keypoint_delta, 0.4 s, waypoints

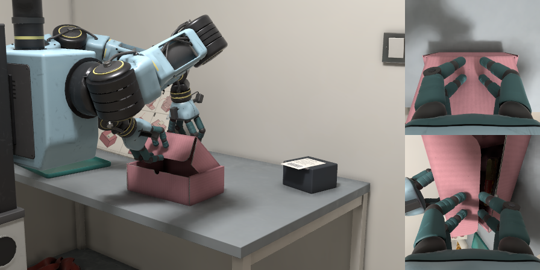R -125 346 1484, 50 57 65, -36 82 -45, 20, tips 18 -18 131, 19 18 131, -19 18 131, -19 -18 131. L -41 348 1587, 13 98 16, 78 0 -62, 23, tips 19 20 131, 19 -19 131, -19 -19 131, -19 20 131. Base. Camera 485, 0 20 98, 100 0 0

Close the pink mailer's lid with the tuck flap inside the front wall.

R499511502499504496502497500t500501501i500500500m500500500r500500500 L498503501504500497497500502t500500500i500501500m500499500r500500500 B500500500
